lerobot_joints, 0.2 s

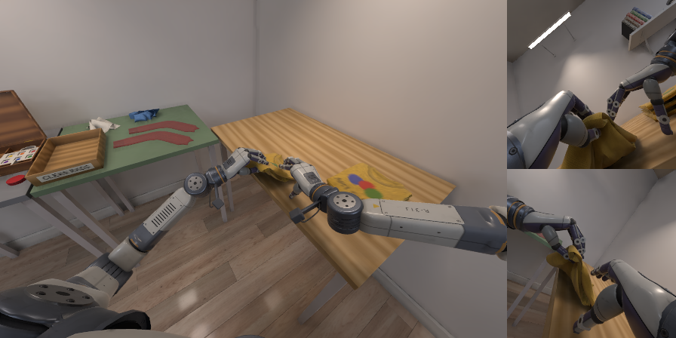R joints 90 35 -108 119 -6 -46 102, 559 38 58, 50 41 -76, 62 45 64, 94, tips 15 -8 124, 21 100 126, 4 102 125, -13 103 121, -28 102 104. L joints 14 37 -16 113 108 -19 -60, 572 127 98, 63 -66 -40, -28 28 -92, 6, tips 14 -32 125, 20 -53 126, 4 -52 127, -13 -48 122, -28 -49 109. Torso joints 535. Base. Head 17 40. Camera 131 25 456, 73 23 -64, 30 -96 0
{"right_j1.pos": 90.3, "right_j2.pos": 35.0, "right_j3.pos": -108.4, "right_j4.pos": 118.7, "right_j5.pos": -6.4, "right_j6.pos": -45.7, "right_j7.pos": 101.7, "right_grip.pos": 98, "right_thumb_x.pos": 14.9, "right_thumb_y.pos": -8.1, "right_thumb_z.pos": 124.3, "right_index_x.pos": 21.0, "right_index_y.pos": 99.9, "right_index_z.pos": 126.1, "right_middle_x.pos": 3.8, "right_middle_y.pos": 102.0, "right_middle_z.pos": 125.0, "right_ring_x.pos": -12.7, "right_ring_y.pos": 102.6, "right_ring_z.pos": 121.3, "right_little_x.pos": -27.6, "right_little_y.pos": 101.7, "right_little_z.pos": 103.7, "left_j1.pos": 14.4, "left_j2.pos": 37.2, "left_j3.pos": -15.9, "left_j4.pos": 113.2, "left_j5.pos": 108.3, "left_j6.pos": -18.9, "left_j7.pos": -59.6, "left_grip.pos": 6, "left_thumb_x.pos": 14.4, "left_thumb_y.pos": -31.7, "left_thumb_z.pos": 125.5, "left_index_x.pos": 20.2, "left_index_y.pos": -53.3, "left_index_z.pos": 126.4, "left_middle_x.pos": 4.3, "left_middle_y.pos": -51.8, "left_middle_z.pos": 126.9, "left_ring_x.pos": -13.0, "left_ring_y.pos": -48.4, "left_ring_z.pos": 122.3, "left_little_x.pos": -27.7, "left_little_y.pos": -49.0, "left_little_z.pos": 109.4, "t1.pos": 534.8, "forward.pos": 0.0, "left.pos": 0.0, "turn_left.pos": 0.0, "pan.pos": 17.2, "tilt.pos": 40.2}

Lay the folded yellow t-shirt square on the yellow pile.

{"right_j1.pos": 89.0, "right_j2.pos": 33.6, "right_j3.pos": -107.0, "right_j4.pos": 116.2, "right_j5.pos": -6.4, "right_j6.pos": -43.9, "right_j7.pos": 102.9, "right_grip.pos": 97, "right_thumb_x.pos": 15.0, "right_thumb_y.pos": -7.7, "right_thumb_z.pos": 124.2, "right_index_x.pos": 21.0, "right_index_y.pos": 101.8, "right_index_z.pos": 125.9, "right_middle_x.pos": 3.8, "right_middle_y.pos": 102.2, "right_middle_z.pos": 124.9, "right_ring_x.pos": -12.7, "right_ring_y.pos": 102.3, "right_ring_z.pos": 121.2, "right_little_x.pos": -27.5, "right_little_y.pos": 101.6, "right_little_z.pos": 103.7, "left_j1.pos": 14.4, "left_j2.pos": 37.2, "left_j3.pos": -15.9, "left_j4.pos": 113.2, "left_j5.pos": 108.3, "left_j6.pos": -18.9, "left_j7.pos": -59.5, "left_grip.pos": 0, "left_thumb_x.pos": 17.5, "left_thumb_y.pos": -56.4, "left_thumb_z.pos": 116.8, "left_index_x.pos": 19.6, "left_index_y.pos": -40.0, "left_index_z.pos": 121.2, "left_middle_x.pos": 4.6, "left_middle_y.pos": -42.9, "left_middle_z.pos": 122.0, "left_ring_x.pos": -12.5, "left_ring_y.pos": -46.4, "left_ring_z.pos": 121.3, "left_little_x.pos": -27.5, "left_little_y.pos": -49.6, "left_little_z.pos": 109.3, "t1.pos": 534.8, "forward.pos": 0.0, "left.pos": 0.0, "turn_left.pos": 0.0, "pan.pos": 17.1, "tilt.pos": 40.1}
